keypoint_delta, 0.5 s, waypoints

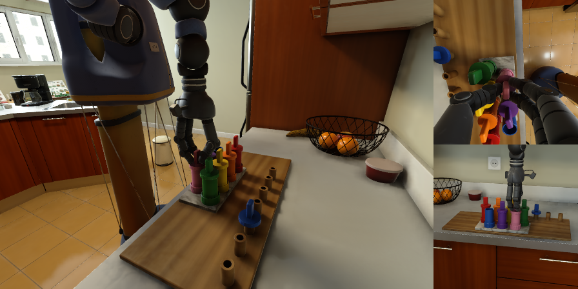R -57 231 505, 0 100 -1, -82 0 57, 8, tips 0 -16 176, 15 15 178, -15 14 178. Base. Camera 365, -1 37 93, 100 2 0

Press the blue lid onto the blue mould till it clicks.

R512454485509499494493499503t500495500i500505500m500505500 B500500500
